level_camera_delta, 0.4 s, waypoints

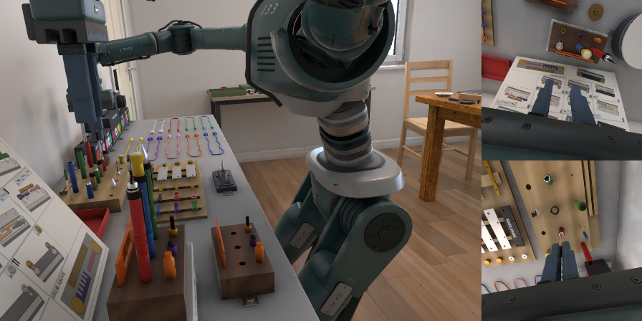R -404 217 964, 1 100 0, -98 1 -20, 4. L -180 62 417, -1 100 1, 16 1 -99, 27. Base. Camera 354, -1 30 95, 100 5 0

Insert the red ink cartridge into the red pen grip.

R500512500500501501496 L500501500501499500500 B500500500
